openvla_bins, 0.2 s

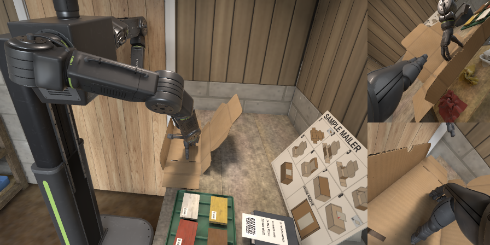R 21 126 1031, 0 86 51, 12 -50 86, 81, tips 12 -10 103, 17 88 104, 4 88 104, -11 90 102, -24 88 86. L -106 -38 1163, 29 89 34, -88 11 47, 25, tips 47 -87 63, 23 -120 81, 4 -129 85, -15 -122 82, -33 -104 71. Base. Camera 1440, 2 -88 -48

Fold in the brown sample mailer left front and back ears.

128 128 128 128 128 128 255 128 128 128 128 128 128 128 128 128 128 128 128 128 128 128 131 125 130 128 130 127 79 128 128 128 128 128 128 128 128 128 128 127 127 128 128 128 128 128 128
